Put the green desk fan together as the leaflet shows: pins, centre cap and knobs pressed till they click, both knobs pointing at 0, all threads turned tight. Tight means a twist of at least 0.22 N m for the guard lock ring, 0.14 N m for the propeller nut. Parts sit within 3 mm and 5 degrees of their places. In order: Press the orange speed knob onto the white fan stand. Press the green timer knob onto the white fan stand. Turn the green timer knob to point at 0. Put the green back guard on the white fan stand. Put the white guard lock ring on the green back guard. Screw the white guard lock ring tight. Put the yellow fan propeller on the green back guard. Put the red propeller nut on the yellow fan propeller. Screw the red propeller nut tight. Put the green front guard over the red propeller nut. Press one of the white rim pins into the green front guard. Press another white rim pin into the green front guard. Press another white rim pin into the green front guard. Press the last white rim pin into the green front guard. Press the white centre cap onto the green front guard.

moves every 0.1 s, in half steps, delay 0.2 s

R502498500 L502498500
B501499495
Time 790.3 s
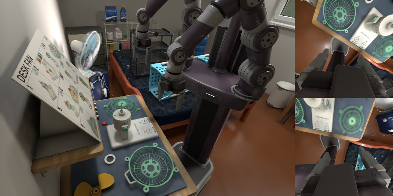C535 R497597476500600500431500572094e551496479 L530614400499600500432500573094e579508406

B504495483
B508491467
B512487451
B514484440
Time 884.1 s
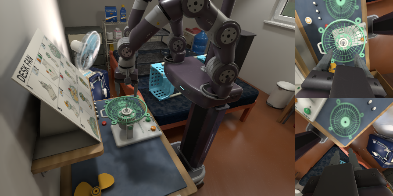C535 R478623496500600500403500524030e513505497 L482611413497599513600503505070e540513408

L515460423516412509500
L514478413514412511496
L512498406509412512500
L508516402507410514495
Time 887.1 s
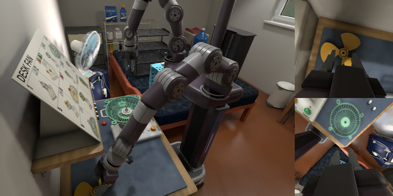C535 R478623496500600501403500524030e513505497 L457673335454587481462501593052e523572371

hold
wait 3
L494514498
L488530493
L490536496
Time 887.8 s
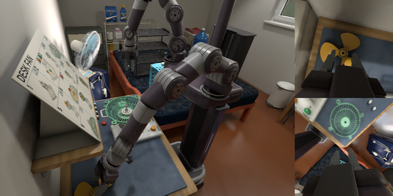C535 R478623496500600501403500524030e513505497 L457673335454587481462501593052e523572371

L496530498
L500516500
L502504500
hold
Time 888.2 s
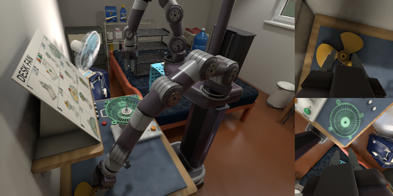C535 R478623496500600501403500524030e513505497 L455681334454587481462501593052e521579370

L502498502500500500460
L502498502500500500460
L502498500500500500460
L502498500500500502490
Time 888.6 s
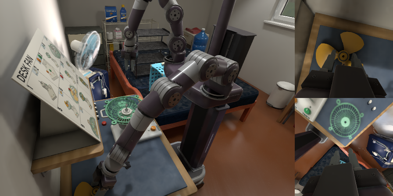C535 R478623496500600501403500524030e513505497 L455681334454587481462501593037e521580370

L502498500500500502490
L502498502500500500490
hold
hold
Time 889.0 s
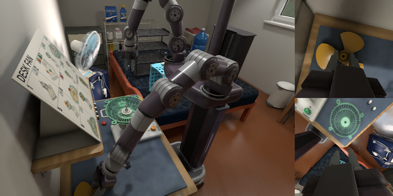C535 R478623496500600501403500524030e513505497 L455681334454586481462500593037e522580370

hold
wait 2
L506484502
L512466505500502500500
L526444511500508500500
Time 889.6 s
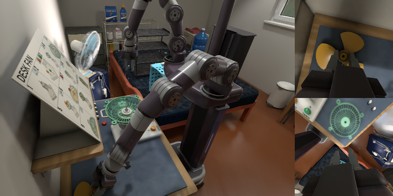C535 R478623496500600501403500524030e513505497 L455681334454587481462501593037e522579370

L541426520500514500500
L555410528502518500500
Re500500500 L564402539502524498500e559406521
Re500502502 L568400547502530498500e563404525
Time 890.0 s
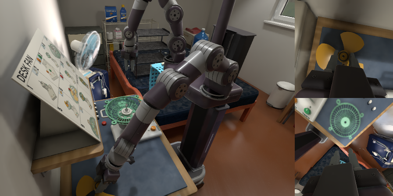C535 R478623496500600501403500524030e513505497 L460670336452586483467501595037e527570373

Re500502498 L570404551502532498500e565410529
Re502500500 L569408559502534498500e567416533
Re502500500 L565410567502536498500e564420539
Re502500500 L561414577502538498500e560426543
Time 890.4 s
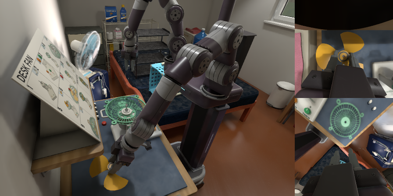C535 R478623496500600501403500524030e514505497 L476647347450586494490501599037e546546381

Re502500500 L556420587502540498500e550422540
Re502500500 L546426596502540498500e536418538
Re502500500 L535430606502538498500e526418537
L521438615502538498500
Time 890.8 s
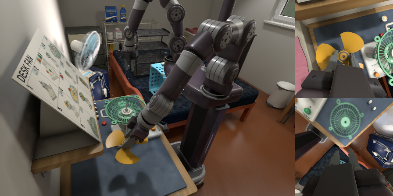C535 R478623496500600501403500524030e514505497 L487631362450586506514501599037e556534389

L507446620502536498500
L491458622502534500500
L477468621504532500500
L465486617504528500500
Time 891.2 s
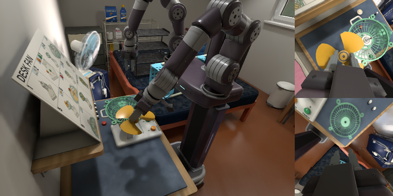C535 R478623496500600501403500524030e514506497 L492618386454587518539501592037e562520399

L457502604502522500500
L460518580502516500500
L467528557502508502500
L483530531502504502500
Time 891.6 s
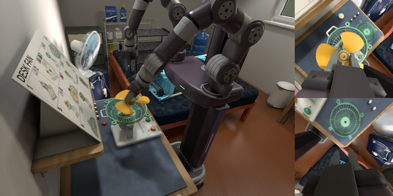C535 R478623496500600501403500524030e514506497 L485615410459587527557500582037e558518405

L493526512
L500514504
hold
L502498500
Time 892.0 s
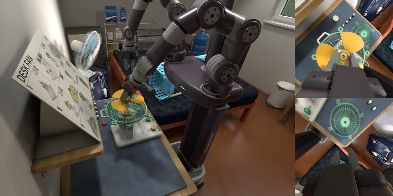C535 R478623496500600501403500524030e514506497 L480622419461587530560500580037e551523406

hold
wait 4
L502500500
L502504500498500498500
L500506498496500496500
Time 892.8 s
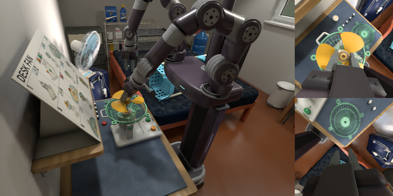C535 R478623496500600501403500524030e514506497 L480622419460587530560500580037e551523407

L500508498
L502510500
L504508500
L504508500
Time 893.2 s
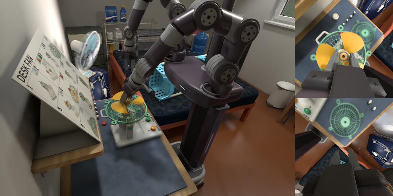C535 R478623496500600501403500524030e514506497 L479624419462588529560500580037e549524407

L504508500
L502510500
L500508500
L502508500
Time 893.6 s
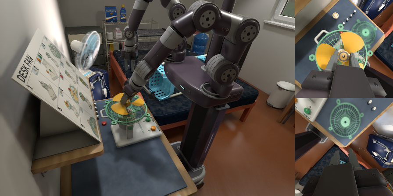C535 R478623496500600500403500524030e514506497 L480626419462588529560500580037e549525407

L502508500
L502510500
L502508500
L502508500
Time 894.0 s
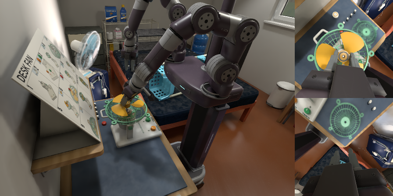C535 R478623496500600501403500524030e514506497 L480629419462588529560500580037e548527406

L502508500
L502508500
L502508500
L502510500
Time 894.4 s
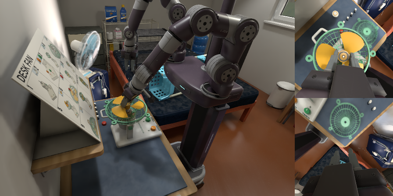C535 R478623496500600501403500524030e514506497 L480631419462588529560500580037e547529406

L502510500
L502508500
L502508500
L502506500
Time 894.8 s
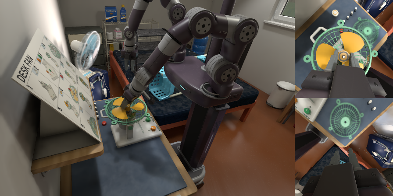C535 R478623496500600501403500524030e514506497 L480633419462588529560500580037e547530406

hold
hold
L502502500500500500500
L502500500500500500510
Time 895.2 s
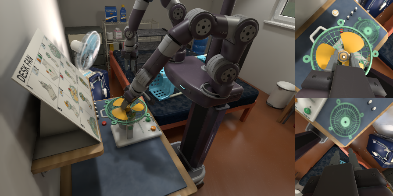C535 R478623496500600500403500524030e514506497 L480634419461588529560500580037e547531406

L502498500500500500508
hold
hold
hold
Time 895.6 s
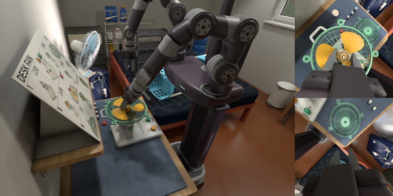C535 R478623496500600501403500524030e514506497 L480634419461588529560500580045e547531406

hold
hold
hold
L504498498
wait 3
R489506481498498500500 L502482500
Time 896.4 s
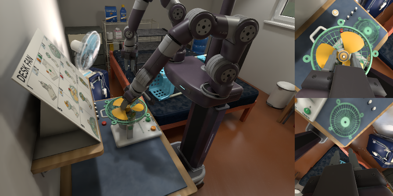C535 R478623496500600500403500524030e514506497 L480633418461588529560500580045e547531406

R472518459496496502500 L506466496500498500500
R451532434492492504500 L517458483498494498500
R436542413486488503507e465522482 L534454465496490494500e518444493
R428550401482484503500 L555456440493482488500
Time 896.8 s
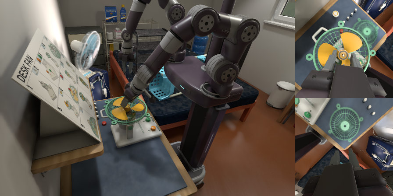C535 R472627488499600498402500521030e508509494 L481628417461588527558501581045e550526406

R428556397480482503513e461538478 L572460421491474484500e527428485
R432562397478482505500 L580466411489468479500
R436570399476482503500 L586476408489466473500
R444578401476482503500 L586484406489464471500
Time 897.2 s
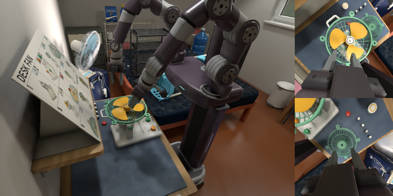C535 R457640466499599484400500508044e495524485 L495619401467593515543500590045e556512403

R450584406476482503500e436592461 L586490404491462472500e507480488
R464590416478484503500 L588494404493462472500
R473592427482486503500 L590496404493462472500
R485584441486490501500 L586502410495468474500
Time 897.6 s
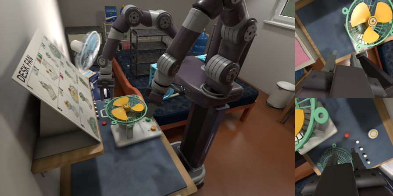C535 R447658446503595470400501495044e481545477 L513616381483598504517499599045e561505399

R494570458490494502500 L580506415497474478500
R497550472 L567514431499480484500
R499532484 L552518446499488488500
R500516494 L534522465496494492500
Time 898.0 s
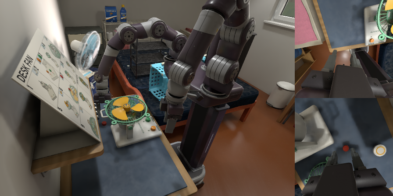C535 R445674436505593464401501489044e478562472 L529618363497600501497499600045e563506391

L519522483
L508512494
hold
L502498502500500500500
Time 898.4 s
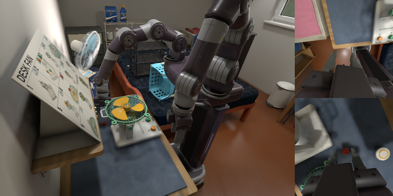C535 R445676435504593463401500489044e478564471 L534622358500600500494500600045e561508387

hold
hold
hold
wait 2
L500500502
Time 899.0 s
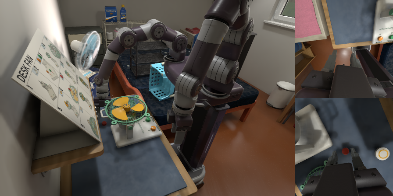C535 R445676435504593463401500489044e478564471 L534622358500600500494500600045e561508387

hold
L502498502
hold
hold
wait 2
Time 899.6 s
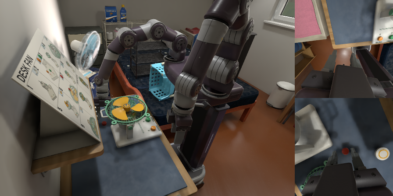C535 R445676435504593463401500489044e478564471 L534622358500600500494500600045e561508387

hold
R498510496
R496524492
R498530492
R498528494
R500528498
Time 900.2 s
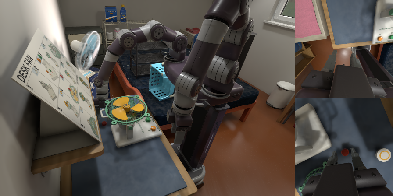C535 R444679434504593463401500489044e478568471 L534622358500600500494500600045e561508387

R502524502
R502512502
hold
hold
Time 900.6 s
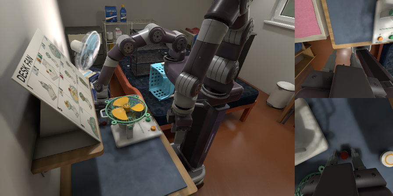C535 R444686434504593463401500489044e477574470 L534622358500600500494500600045e561508387

R502498500498500500460
R502498500498500500460
R500498502500500500460
R500498502500500500490
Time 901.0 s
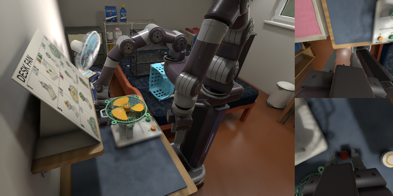C535 R444686433504593463401500489044e477574470 L534622358500600500494500600045e561508387

R502498502500500500490
R502498502500500502490
hold
R502498500
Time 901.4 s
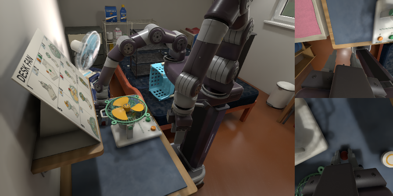C535 R444686434504593463401500489026e477575470 L534622358500600500494500600045e561508387

hold
hold
hold
R502484504
R502466510
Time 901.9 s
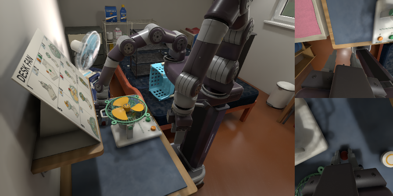C535 R444686434504593463401500489026e478574470 L534622358500600500494500600045e561508387

R503442522
R507420530
R516400537
R526390541
